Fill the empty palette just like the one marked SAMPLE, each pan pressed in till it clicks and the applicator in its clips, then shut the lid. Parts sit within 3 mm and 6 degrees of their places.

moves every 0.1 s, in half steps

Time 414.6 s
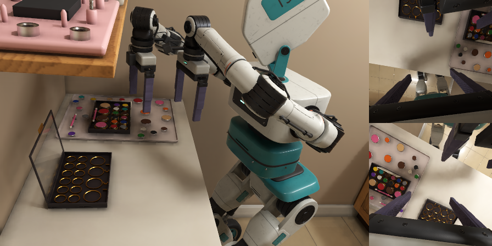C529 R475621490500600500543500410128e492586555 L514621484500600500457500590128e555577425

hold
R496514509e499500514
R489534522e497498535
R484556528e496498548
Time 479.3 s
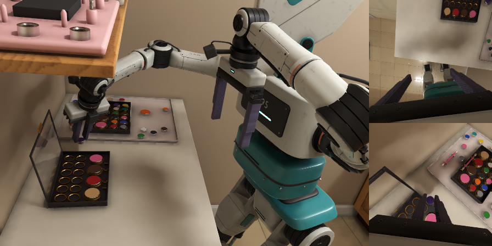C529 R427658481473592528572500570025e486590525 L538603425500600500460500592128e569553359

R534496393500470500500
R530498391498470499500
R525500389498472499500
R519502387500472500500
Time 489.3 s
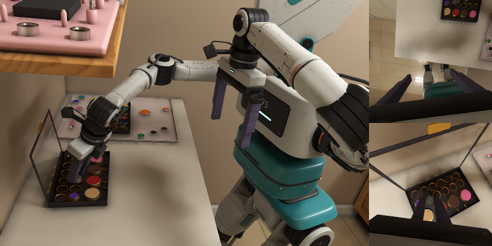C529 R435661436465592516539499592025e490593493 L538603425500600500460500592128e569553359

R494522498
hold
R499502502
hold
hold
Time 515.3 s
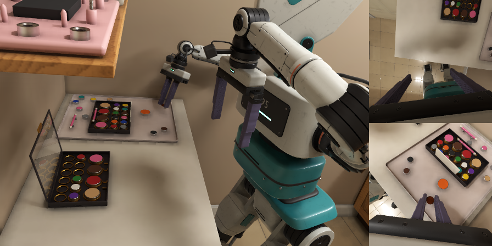C529 R492661568473592472427499569025e583612592 L538603425500600500460500592128e569553359

R466486401498502499500e445488515
R463488397e436486515
R461490398499502502500e428486513
R458490399e415478509
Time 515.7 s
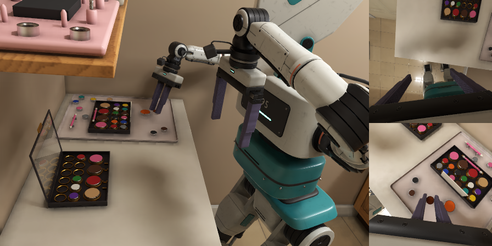C529 R484658545473592473428500570025e569609595 L538603425500600500460500592128e569553359

R457492403497502501500e406472504
R454494404e397474494
R452496404499502502500
R450496405499504502500
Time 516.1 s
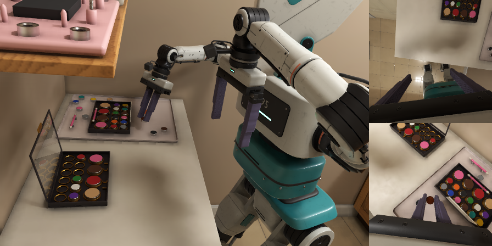C529 R474657524473592473429500571025e546602594 L538603425500600500460500592128e569553359

R447498406
R444498407
R444498409499502502500
R441500410
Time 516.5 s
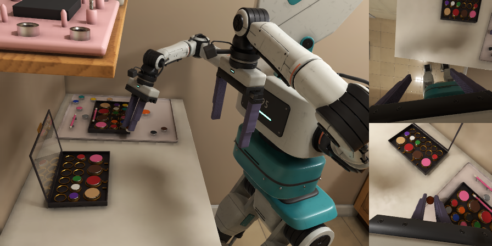C529 R462657504472592473430500572025e522595585 L538603425500600500460500592128e569553359

R438500411499502502500
R438502413e419470423
R435502414499502502500e425474417
R432502415499504502500
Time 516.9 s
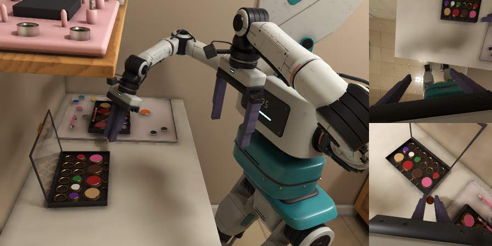C529 R448657484472592474431500573025e503589568 L538603425500600500460500592128e569553359

R434506416
R432508417
R437512426499502502500
R448516441
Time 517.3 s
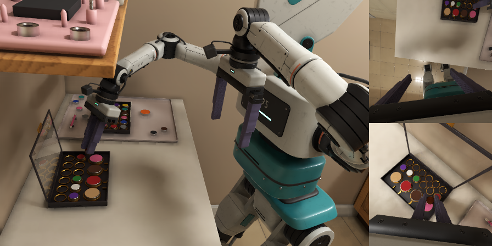C529 R434659466472592474433500574025e491589548 L538603425500600500460500592128e569553359

R463520462
R482524486
R494520500
R499510504
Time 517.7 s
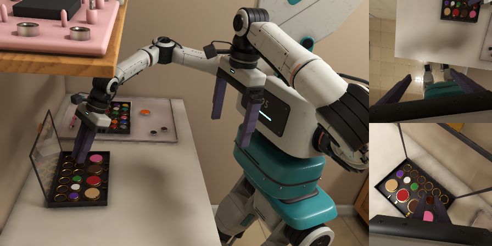C529 R430664461471592474433500574025e489591542 L538603425500600500460500592128e569553359

hold
R499500502
hold
R499504502
R500514500
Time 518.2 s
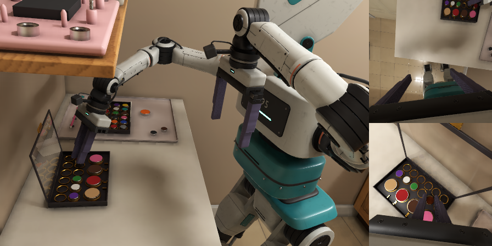C529 R430665462471592474433500574025e489591542 L538603425500600500460500592128e569553359

R500518500
R500516500e499502497
R500516500e499502497
R500518500e499506497
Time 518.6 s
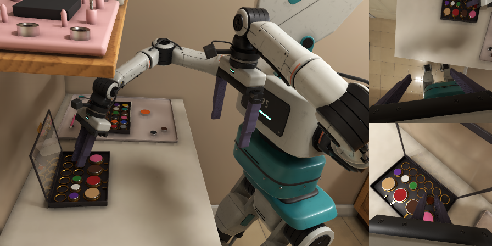C529 R429668462471592474433500574025e489592541 L538603425500600500460500592128e569553359

R500516500e500506500
Re499504497
R499512502
R499506502
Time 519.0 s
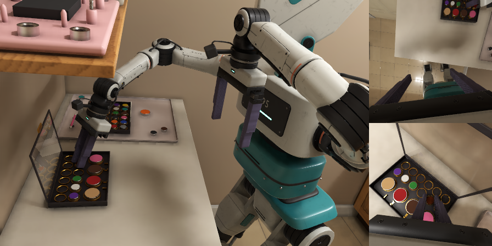C529 R430668462471592474433500574025e489592541 L538603425500600500460500592128e569553359

R500504500
R500502500
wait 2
R500502500500500500514
R500502500500500500505
hold
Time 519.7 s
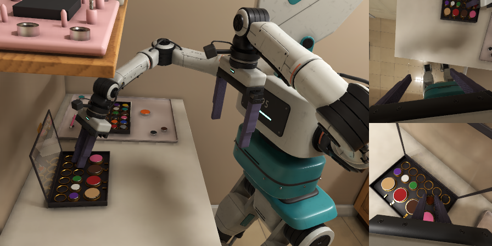C529 R430668462471592474433500574025e489592542 L538603425500600500460500592128e569553359

hold
hold
hold
R498500499
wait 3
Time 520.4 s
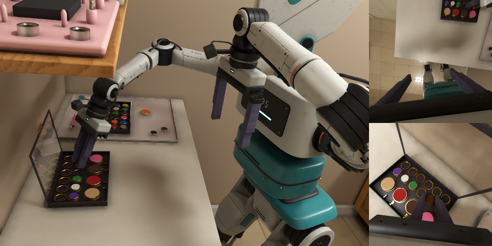C529 R429669462471592474433500574030e489592541 L538603425500600500460500592128e569553359

R500480500500500500506
R501462503500502500500
R511460515500514500500
R521472530500526500500
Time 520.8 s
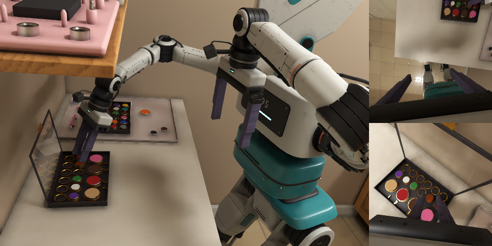C529 R431662464469592476438500579036e490590543 L538603425500600500460500592128e569553359

R528480537500534500500
R531484540500538500500
R533488541501538498500
R532492543501538498500e513482522
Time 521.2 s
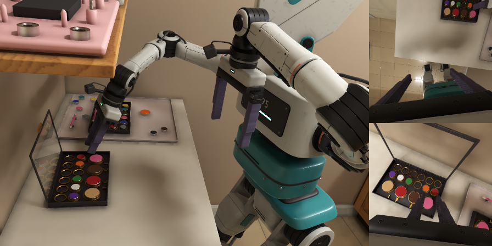C529 R438659472464592485462500593036e492587550 L538603425500600500460500592128e569553359

R532494543500538500500
R533492541500538500500
R533494541501538498500
R532494543501538498500
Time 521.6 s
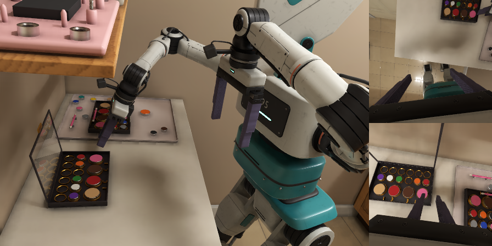C529 R445657482461592496490500600036e495585555 L538603425500600500460500592128e569553359

R532496543501538498500
R535496542500538500500
R535496542500538500500
R535496542501538498500
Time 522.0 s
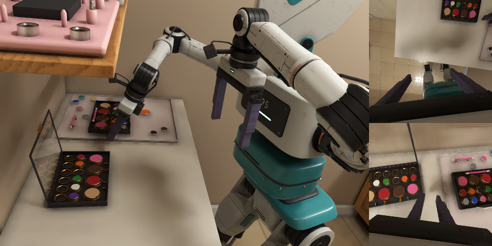C529 R453656491461592507519501598036e497584558 L538603425500600500460500592128e569553359

R535498542501538498500
R535498542503538499500
R535498542503538499500e505496509
R537500543500540500500e507496509
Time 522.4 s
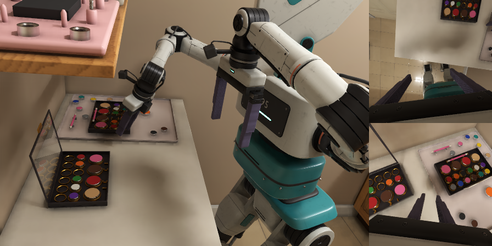C529 R461656500465592518546500589036e499584561 L538603425500600500460500592128e569553359

R537500543500540500500e508498512
R538500541501538498500e508500512
R538500541501538498500
R538502541501538498500
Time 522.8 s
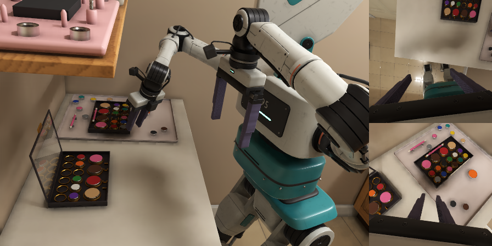C529 R469656509472592527570501571036e501584564 L538603425500600500460500592128e569554359

R538502541501538498500
R538504541502538501500
R538504541502538501500
R538506541501538498500
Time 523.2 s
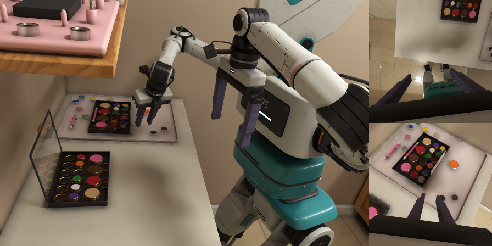C529 R477656518480592534587501548036e504586568 L538603425500600500460500592128e569553359

R538508541501538498500
R538510539500536500500
R532512532500532500500
R526518527501526498500
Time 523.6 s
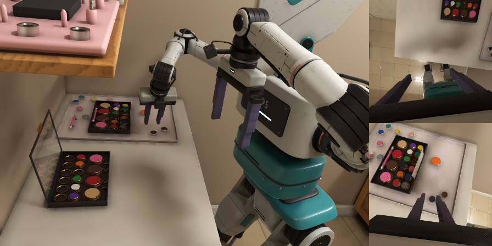C529 R485659526490592537597501524036e508589573 L538603425500600500460500592128e569553359

R514524514501514498500
R505524504
R500514500
R500506500
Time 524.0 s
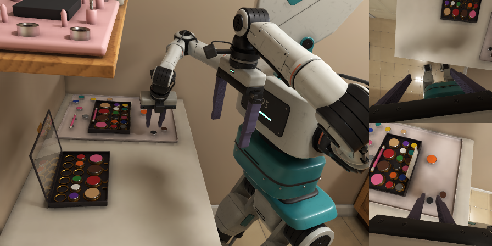C529 R486663527492592538598500521036e508590574 L538603425500600500460500592128e569553359

Re499494497
hold
hold
R498514499
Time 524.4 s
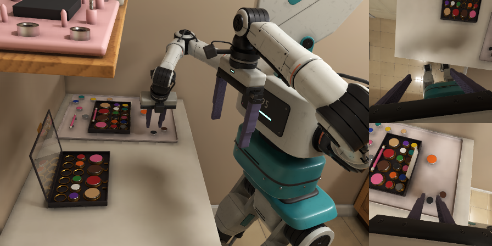C529 R486663527492592538598500521036e508590573 L538603425500600500460500592128e569553359

R498530499
R500532500
R500524500
R502514501
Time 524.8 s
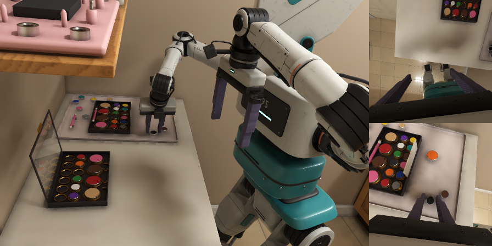C529 R486669527492592538598500521036e507591573 L538603425500600500460500592128e569553359

hold
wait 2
R500498500500500500464
hold
hold
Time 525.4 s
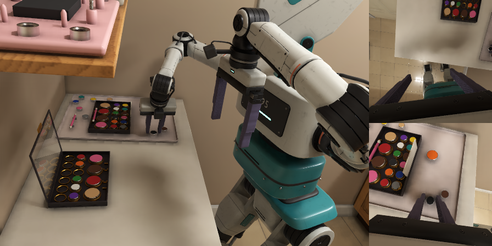C529 R486669527492592538598500521031e507592573 L538603425500600500460500592128e569553359

hold
hold
hold
R500490500
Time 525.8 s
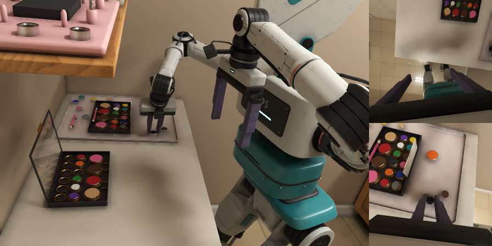C529 R486669527492592538598500521025e507592573 L538603425500600500460500592128e569553359

R500472500
R487460484500498500500
R468460457500492500500
R449468433500486500500e453468439
